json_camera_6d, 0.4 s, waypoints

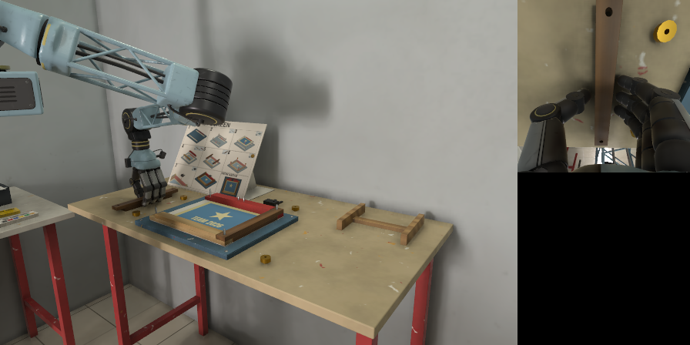R -405 87 1350, 3 97 24, 78 13 -62, 43, tips 0 -35 176, 30 32 178, 0 32 178, -30 31 178. Camera 433, -2 -97 -25
{"arm": {"position": [-0.405, 0.087, 1.350], "rotation": [0.629, -0.208, 0.749, 0.777, 0.126, -0.617], "gripper": 0.043, "thumb": [0.000, -0.035, 0.176], "index": [0.030, 0.032, 0.178], "middle": [0.000, 0.032, 0.178], "ring": [-0.030, 0.031, 0.178]}}

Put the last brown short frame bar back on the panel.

{"arm": {"position": [-0.405, 0.087, 1.350], "rotation": [0.628, -0.209, 0.749, 0.777, 0.126, -0.616], "gripper": 0.024, "thumb": [0.000, -0.023, 0.176], "index": [0.030, 0.020, 0.178], "middle": [0.000, 0.021, 0.178], "ring": [-0.030, 0.020, 0.178]}}
